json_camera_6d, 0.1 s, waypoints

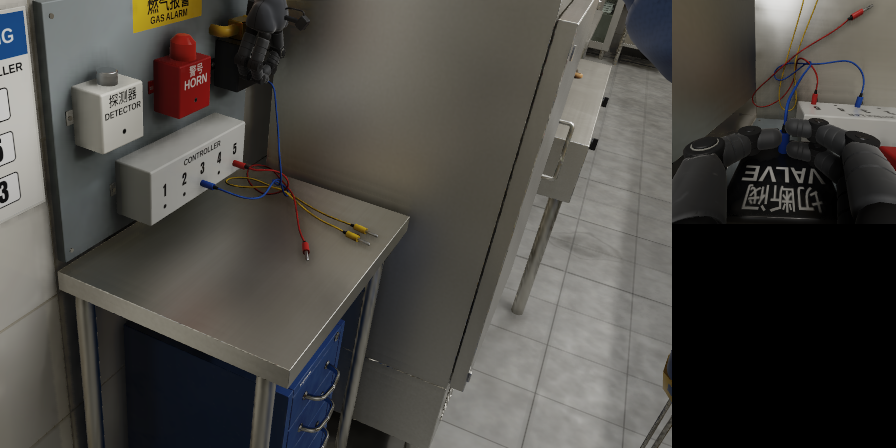R -162 -310 1379, -20 83 51, -40 41 -82, 3, tips 0 -14 159, 15 10 160, -15 14 162. Base. Camera 701, 13 -86 -50
{"arm": {"position": [-0.162, -0.310, 1.379], "rotation": [0.894, 0.372, -0.250, -0.400, 0.409, -0.820], "gripper": 0.003, "thumb": [0.000, -0.014, 0.159], "index": [0.015, 0.010, 0.160], "middle": [-0.015, 0.014, 0.162]}, "base": [0.000, 0.000, 0.000]}

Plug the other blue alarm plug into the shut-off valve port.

{"arm": {"position": [-0.163, -0.308, 1.380], "rotation": [0.894, 0.373, -0.249, -0.399, 0.408, -0.821], "gripper": 0.000, "thumb": [0.000, 0.005, 0.146], "index": [0.015, -0.003, 0.152], "middle": [-0.015, -0.004, 0.152]}, "base": [0.000, 0.000, 0.000]}
